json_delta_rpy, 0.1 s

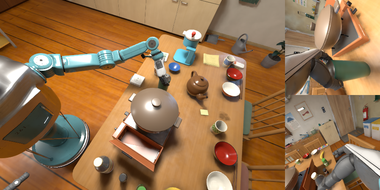R 517 -145 318, 39 79 -47, 84 -51 -18, 96, tips 15 -12 123, 21 106 124, 4 106 125. L 688 548 154, 44 24 -87, -49 87 0, 62, tips 15 -8 125, 21 -86 126, 4 -84 126. Camera 751 18 780, -19 50 -85, 91 42 5

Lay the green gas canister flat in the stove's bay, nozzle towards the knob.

{"left": {"grip": 0.49, "thumb": {"thumb_x": 0.5, "thumb_y": -12.2, "thumb_z": -1.5}, "index": {"index_x": 0.0, "index_y": 7.1, "index_z": -0.5}}}
